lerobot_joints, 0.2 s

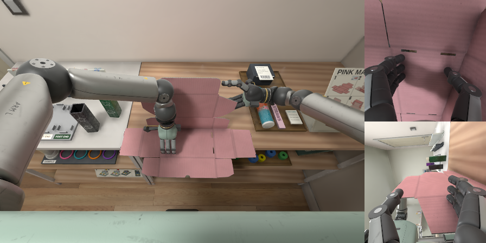R joints 56 53 -81 74 -11 64 -128, 590 -168 1070, 8 100 -3, 0 -3 -100, 95, tips 0 -58 146, 23 56 147, 0 56 147, -23 55 147. L joints 82 17 -111 92 -67 -9 -15, 476 58 880, -1 0 -100, 100 -1 -1, 84, tips 0 50 145, 23 -50 146, 0 -51 146, -23 -52 146. Torso joints 849. Base. Head 0 56. Camera 125 -2 1564, 56 0 -83, 0 -100 0
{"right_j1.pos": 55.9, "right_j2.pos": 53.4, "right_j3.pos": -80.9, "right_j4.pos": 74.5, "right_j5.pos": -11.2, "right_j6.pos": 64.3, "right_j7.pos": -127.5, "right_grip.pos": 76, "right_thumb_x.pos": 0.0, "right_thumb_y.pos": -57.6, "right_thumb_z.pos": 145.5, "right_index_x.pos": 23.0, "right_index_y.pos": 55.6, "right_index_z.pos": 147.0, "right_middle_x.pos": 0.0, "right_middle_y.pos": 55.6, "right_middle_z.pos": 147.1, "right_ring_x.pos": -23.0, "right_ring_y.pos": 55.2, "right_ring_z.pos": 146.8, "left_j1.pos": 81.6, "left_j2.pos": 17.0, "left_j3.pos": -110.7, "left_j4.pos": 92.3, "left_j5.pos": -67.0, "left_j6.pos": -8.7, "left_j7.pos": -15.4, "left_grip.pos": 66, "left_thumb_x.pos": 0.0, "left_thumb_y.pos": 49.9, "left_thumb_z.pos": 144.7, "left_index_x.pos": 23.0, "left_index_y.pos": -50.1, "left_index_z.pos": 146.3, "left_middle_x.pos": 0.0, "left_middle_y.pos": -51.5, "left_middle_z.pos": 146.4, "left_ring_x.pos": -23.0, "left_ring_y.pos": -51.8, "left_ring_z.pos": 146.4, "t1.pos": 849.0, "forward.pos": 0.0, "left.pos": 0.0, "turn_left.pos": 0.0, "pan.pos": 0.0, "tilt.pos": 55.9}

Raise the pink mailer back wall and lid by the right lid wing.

{"right_j1.pos": 57.6, "right_j2.pos": 47.7, "right_j3.pos": -81.2, "right_j4.pos": 64.5, "right_j5.pos": -11.0, "right_j6.pos": 64.9, "right_j7.pos": -126.8, "right_grip.pos": 79, "right_thumb_x.pos": 0.0, "right_thumb_y.pos": -60.1, "right_thumb_z.pos": 145.5, "right_index_x.pos": 23.0, "right_index_y.pos": 58.0, "right_index_z.pos": 147.0, "right_middle_x.pos": 0.0, "right_middle_y.pos": 58.0, "right_middle_z.pos": 147.1, "right_ring_x.pos": -23.0, "right_ring_y.pos": 59.2, "right_ring_z.pos": 146.9, "left_j1.pos": 81.0, "left_j2.pos": 16.9, "left_j3.pos": -111.2, "left_j4.pos": 91.9, "left_j5.pos": -66.3, "left_j6.pos": -9.3, "left_j7.pos": -15.5, "left_grip.pos": 54, "left_thumb_x.pos": 0.0, "left_thumb_y.pos": 47.9, "left_thumb_z.pos": 144.7, "left_index_x.pos": 23.0, "left_index_y.pos": -47.6, "left_index_z.pos": 146.3, "left_middle_x.pos": 0.0, "left_middle_y.pos": -49.0, "left_middle_z.pos": 146.4, "left_ring_x.pos": -23.0, "left_ring_y.pos": -49.3, "left_ring_z.pos": 146.5, "t1.pos": 848.4, "forward.pos": 0.0, "left.pos": 0.0, "turn_left.pos": 0.0, "pan.pos": 0.1, "tilt.pos": 55.9}
